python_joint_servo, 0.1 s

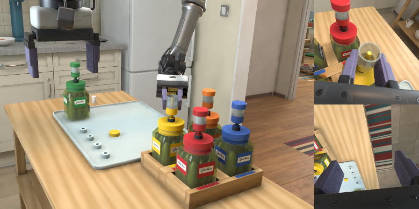R joints 57 11 -70 84 56 -98 65, 517 10 1191, 0 0 -100, 0 -100 0, 94. L joints 25 68 -100 96 -97 -43 -25, 322 368 1018, 80 -46 -39, -50 -87 0, 32. Torso joints 676. Base. Camera 1127 -144 1330, -82 47 -32, 49 87 4
right.servo_j([0.989, 0.185, -1.221, 1.468, 0.974, -1.706, 1.139])
right.gripper.move(0.094)
left.servo_j([0.444, 1.188, -1.743, 1.676, -1.701, -0.758, -0.436])
left.gripper.move(0.032)
torso.move(0.676)
base.move(0.000, 0.000, 0.000)

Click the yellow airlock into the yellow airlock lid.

right.servo_j([0.989, 0.185, -1.222, 1.467, 0.973, -1.705, 1.139])
left.servo_j([0.443, 1.188, -1.743, 1.676, -1.702, -0.759, -0.436])
left.gripper.move(0.045)
